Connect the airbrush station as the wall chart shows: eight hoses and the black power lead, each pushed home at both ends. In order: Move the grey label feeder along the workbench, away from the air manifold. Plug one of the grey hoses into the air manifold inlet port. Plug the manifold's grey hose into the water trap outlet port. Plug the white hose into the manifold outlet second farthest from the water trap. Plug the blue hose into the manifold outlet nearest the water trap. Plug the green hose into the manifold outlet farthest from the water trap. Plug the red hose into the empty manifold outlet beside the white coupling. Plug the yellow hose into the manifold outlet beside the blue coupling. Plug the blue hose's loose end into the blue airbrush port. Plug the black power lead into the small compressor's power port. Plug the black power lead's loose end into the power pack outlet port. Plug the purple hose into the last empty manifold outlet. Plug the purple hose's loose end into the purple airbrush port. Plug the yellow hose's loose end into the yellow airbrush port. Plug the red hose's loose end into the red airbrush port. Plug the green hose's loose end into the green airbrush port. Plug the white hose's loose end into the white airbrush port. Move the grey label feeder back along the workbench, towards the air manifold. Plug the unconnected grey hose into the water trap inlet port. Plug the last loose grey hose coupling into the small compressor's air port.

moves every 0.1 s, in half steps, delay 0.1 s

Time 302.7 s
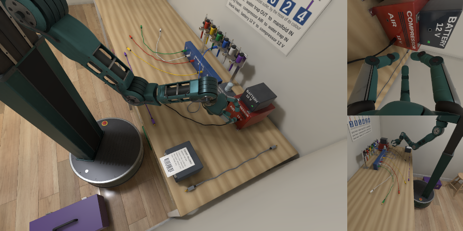C556 R579632349584554497546426451031t500476652i520512653m479512652e478611354

R500462500e500460500
R500460500e500460500
R500462500e500460500
R500460500e500460500
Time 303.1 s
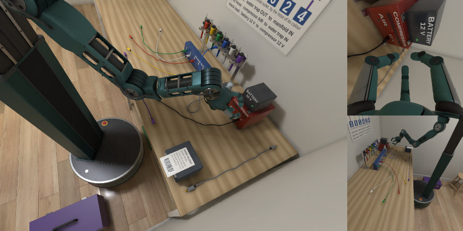C556 R579624349584554497546426451031t500476652i520512653m479512652e478603354

R500460500e500460500
R500460500e500460500
R500462500e500460500
R500462500e498460501
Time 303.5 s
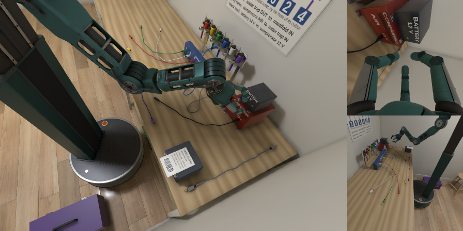C556 R579615349584554497546426451031t500476652i520512653m479512652e478594354

R500458500e500458500
R500460500e500458500
R500466500e497460500
R500478500e496468501
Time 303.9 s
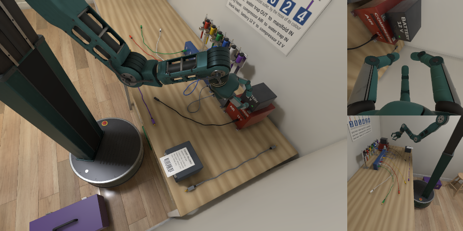C556 R579607349584554497546426451031t500476652i520512653m479512652e477586354

R500490500
hold
hold
R493504504496492501500
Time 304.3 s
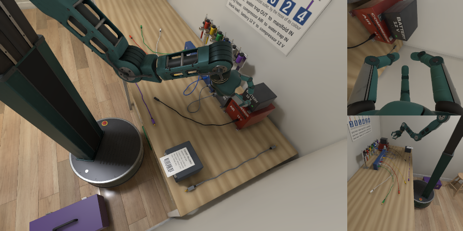C556 R579604349584554497546426451031t500476652i520512653m479512652e477581354

R482512510488480502500
R470522514483470504500
R464528519478462505500
R456538525474452506500
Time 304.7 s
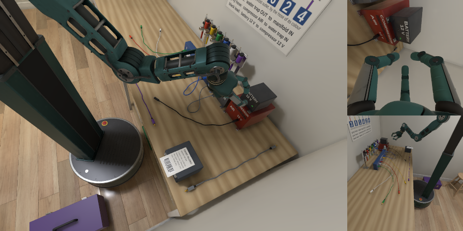C556 R576606351584555504552423463031t500476652i520512653m479512652e475583354

R447544530471444508500
R441548532473438511500
R438548532475436513500
R437550531477436513500
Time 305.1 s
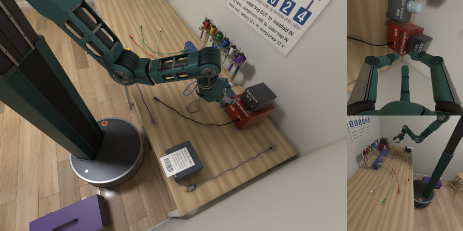C556 R565616357575562524563423501031t500476652i520512653m479512652e471587356

R438550532477436513500
R441552532480436514500
R444552533483436517500
R444554533486436521500
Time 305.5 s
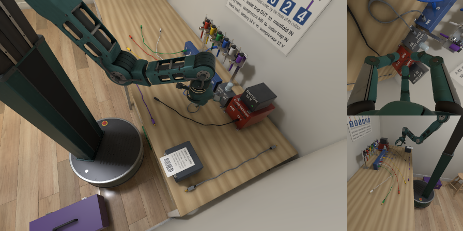C556 R551627364552573543560432542031t500476652i520512653m479512652e468589357

R440556534489436524500
R435556535491438528500
R430554534494440531500
R424550533498442535500
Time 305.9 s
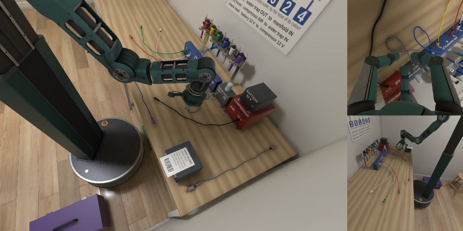C556 R537639372516583553544446572031t500476652i520512653m479512652e470588360

R420544532499444540500
R418536526501452543500
R418528520504462543500
R426520514504476540500
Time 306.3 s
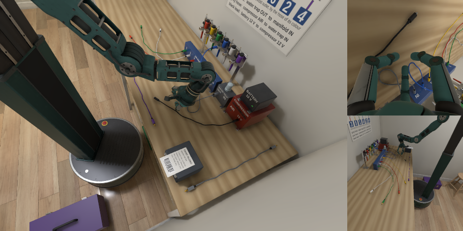C556 R519648378472582550525456586031t500476652i520512653m479512652e474585365

R434512510502486537500
R447506507500494531500
R463502505498498523500
R478502502499500511500
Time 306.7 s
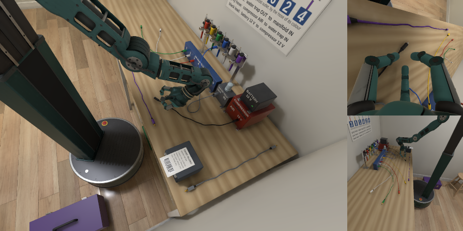C556 R504651380445569547526461588031t500476652i520512653m479512652e479581367

R493500501
hold
hold
hold
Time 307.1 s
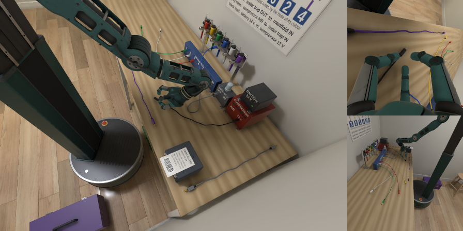C556 R501651380442567547528462588031t500476652i520512653m479512652e479581367

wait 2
R487516513503502503500t500501500i498499500m501499500
R476532525504504505500t500508497i489494495m510494496
R473536527503504503500t500502500i498499500m502499500
R479530525501504502500t500506498i492495497m508496497
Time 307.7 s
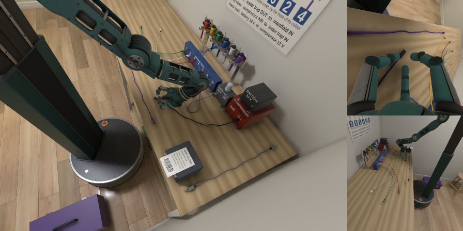C556 R499654383441565548530462587025t500479652i517510652m482511652e479580368

R483520517t500513494i484491491m516491491
R489512509t500501500i499499500m501499500
R495510504t500504499i495497498m505497498
R498510501t500495503i506503504m495503504
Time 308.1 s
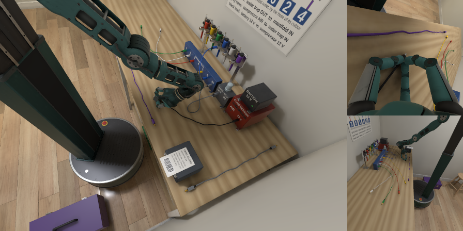C556 R495659387441564550531461587003t500487649i506504647m492505647e478581369

Rt500500501i499500500m501499500
R500506500t500501500
hold
Rt500510495i488493493m513493493
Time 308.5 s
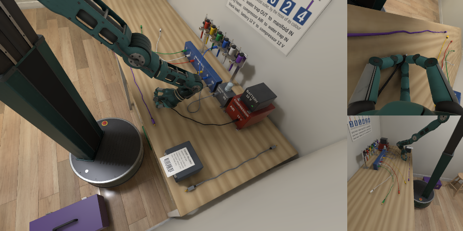C556 R495660387441564550531461587008t500485650i509505649m490506649e480580369

Rt500522487i475485480m526485479
Rt500532477i467481466m536479464
Ri471483469m536479462
Rt500528479i472484471m537479461
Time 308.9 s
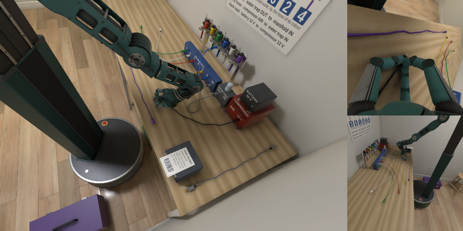C556 R495660387441564550531461587000t500489649i501501645m490506649e480580369

Rt500528479m536479462
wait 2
R513490500499502498500
R527476499497506497500
R549466496498514494500t500526481i475485474m535480465
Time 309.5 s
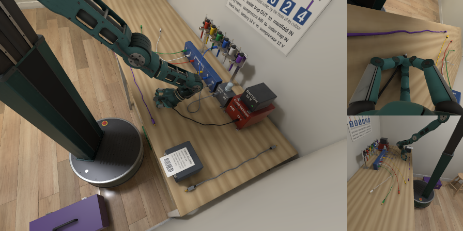C556 R496659387442564550532462587000t500490648i501500645m490506650e480580369

R567464494497522490500t500523484i478487478m532481470
R581468491496532485500t500524483i477487477
R586474489495538484500m533481469
R584480489495540484500
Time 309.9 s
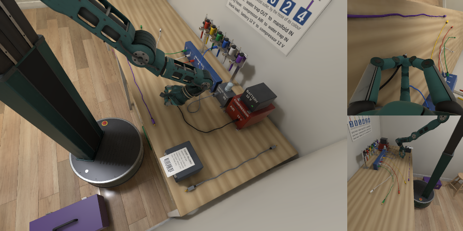C556 R509652386455569556542461582000t500490648i501500645m490506650e484576367

R578484491495540484500
R569484490496542483500
R565482488496542483500
R558480486497542484500t500526481i475485474m535480465
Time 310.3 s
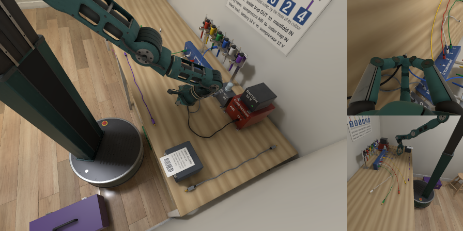C556 R527649384481575563560458568000t500490648i501500645m490506650e487572362

R557476485500542484500t500528479i473484471m536479462
R550474482500542484500
R547468482500542484500
R542466479500542484500
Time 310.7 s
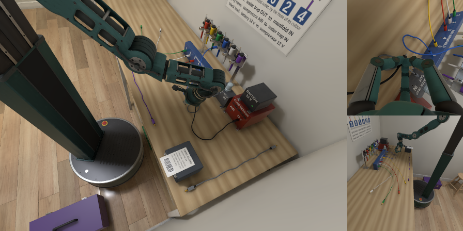C556 R540644381510577563572451548000t500490648i500500645m490506650e483577359

R539464478500542484500
R535464477500542484500
R537464475500542484500
R537466475499542486500
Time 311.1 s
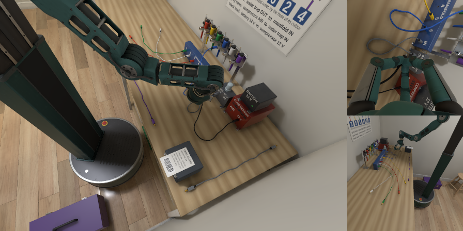C556 R549636376537575556578443525000t500490648i500500645m490506650e476583358

R537468475499540486500
R537470475497540484500
R538472474497542484500
R542472476495542484500
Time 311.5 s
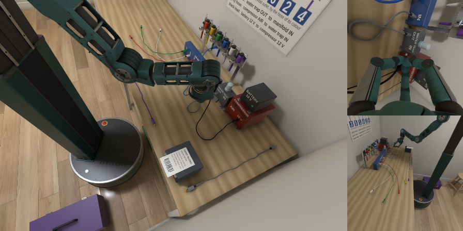C556 R557629370559570540576435503000t500490648i500500645m490506650e472586357

R545474476495542484500
R546474478496540483500
R546474478498540481500
R547470482499538480500
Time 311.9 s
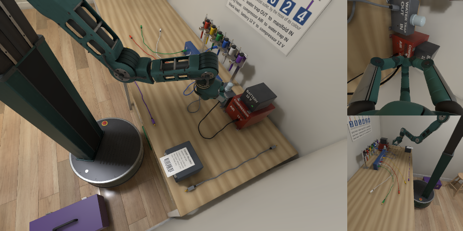C556 R567623365576563517565426483000t500490648i500500645m490506650e471587359

R547468485499536480500
R546470491502532483500
R543476499503526485500
R539482504501516489500
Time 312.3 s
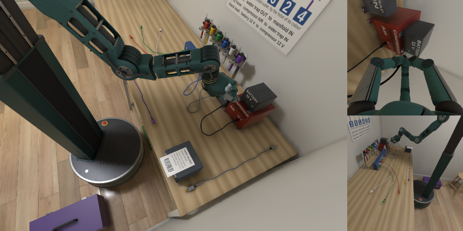C556 R577617361585552496548418468000t500490648i500500645m490505650e472586362

R535488508501510494500
R521494506500504497500
hold
hold
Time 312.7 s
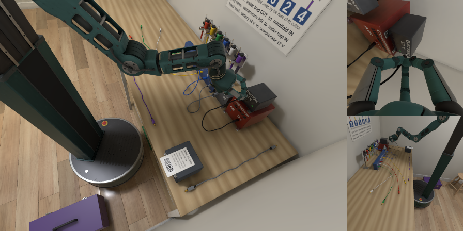C556 R585614362587547489541416463000t500490648i500500645m490505650e476583364

hold
hold
R500504500
R500514500e500512500
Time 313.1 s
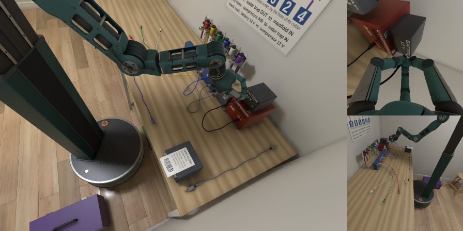C556 R584614362587547489541416464000t500490648i500500645m490506650e476583364

R500530500e500530500
R500542500e500542500
R500544500e500544500
R500534500e500538500
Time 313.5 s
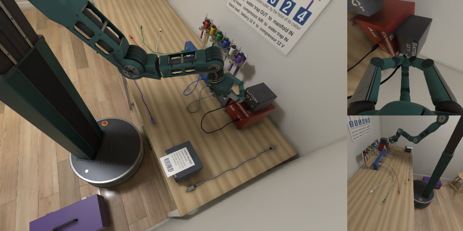C556 R584620362587547489541416464000t500490648i500500645m490506650e476588364

R500520500e500524500
hold
hold
hold
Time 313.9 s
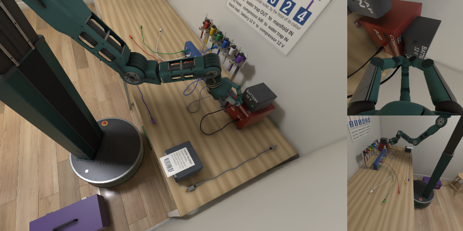C556 R585625362587547489541416464000t500490648i500500645m490506650e476594364

hold
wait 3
R508500504
R516500507500502500500
R518498509
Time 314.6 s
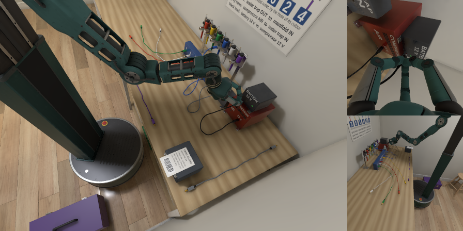C556 R585625362587547489541416464000t500490648i500500645m490506650e477593364

R513500507
R511500504
R511498504
R509498505
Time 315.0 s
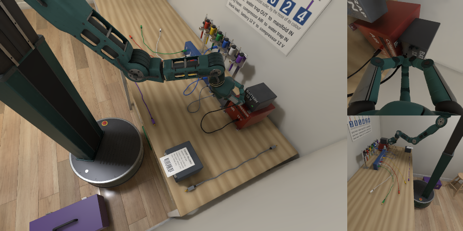C556 R588625363587547488540416463000t500490648i500500645m490506650e479591364

R509500505
R508500506
R508500506
hold
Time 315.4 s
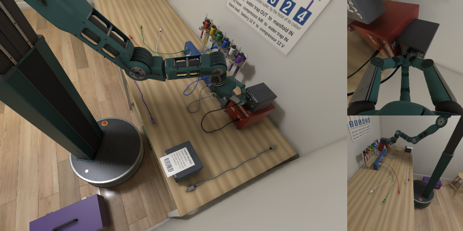C556 R590624364587547488540416463000t500490648i500500644m490506650e481589365

hold
hold
R512498506
R518498509
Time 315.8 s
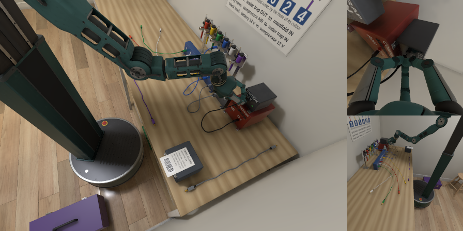C556 R590624364587548488540416463000t500490648i500500644m490506650e481589365

R522496511
R523496512
R523498512
hold
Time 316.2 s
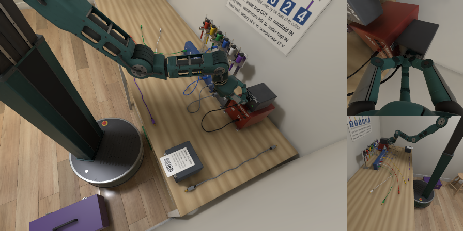C556 R591624364587548487541417463000t500489648i499500644m490506650e483587365

R523498512
R520498512
R518498509
R520498509
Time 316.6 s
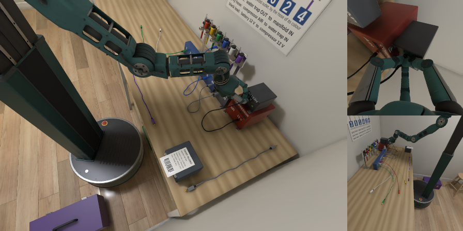C556 R592624365587548487541417463000t500489648i499500644m490506650e484586366

hold
hold
R508498504t500528479i475486472
R500500500t500520487i483490484m528484475
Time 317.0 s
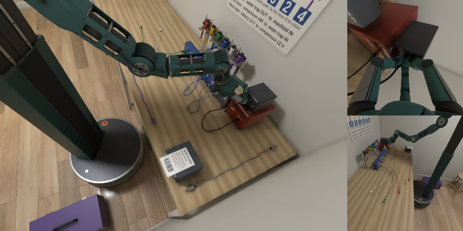C556 R592624365587548487541417463000t500489649i499500644m490506650e484586366

R496500498t500502498i503502501m508495494
R493500498t500489504i519511508m492505502
R489500496t500488504i522513508m489506503
R485498491t500490503i523514508m489506503
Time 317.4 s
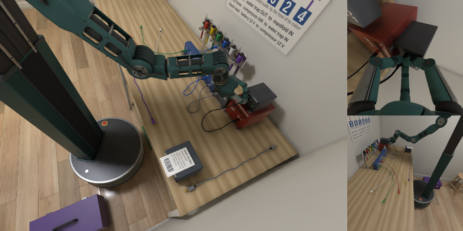C556 R591624365587547488541416463008t500484650i505503647m488507650e482588365

R476488486i520512506
R464478481i516509504m498501500
R450460476i505503501
R437444477501504502500i495497499
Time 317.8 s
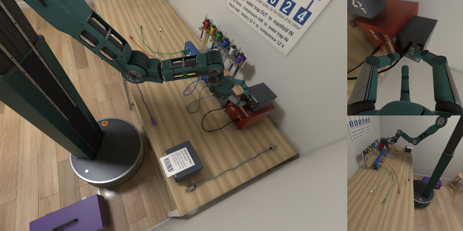C556 R585621362587547488541416463036t500477652i528516654m479512652e478592364

R416458486504524502500i492496498
R399488497508548504500
R388518508511562504500
R384534509511566501500i498499500
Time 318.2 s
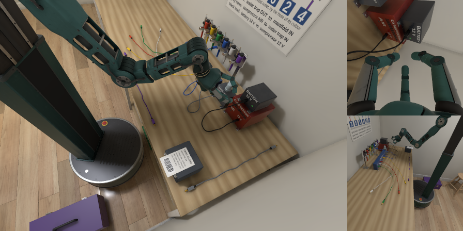C556 R566615359582550472533419452031t500477652i521512652m480512652e468600365

R383542508513568497500
R383542505515566493500
R383542505515564490500
R384542507517562489500
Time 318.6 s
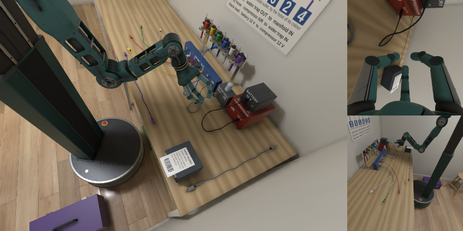C556 R541623359562553442503424435030t500477652i520512652m480512652e450608370

R385544508517560486500
R387544507519556482500
R384544507519554479500
R386542505521552478500
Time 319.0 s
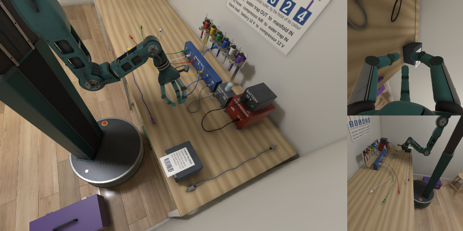C556 R517633360541556427467435432030t500477652i520512652m480512652e432613369

R394542503522548477500
R407544503521542475500
R427548503519532479500
R447552502516522485500
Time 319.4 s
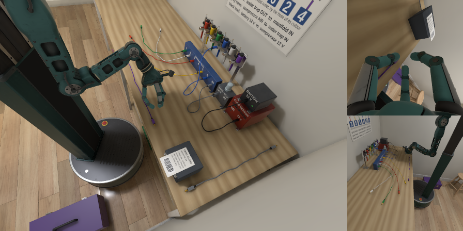C556 R495642361527561425436454439030t500477652i520512652m480512652e415613361

R469548500511512491500
R484540500505506496500
R496524501
hold
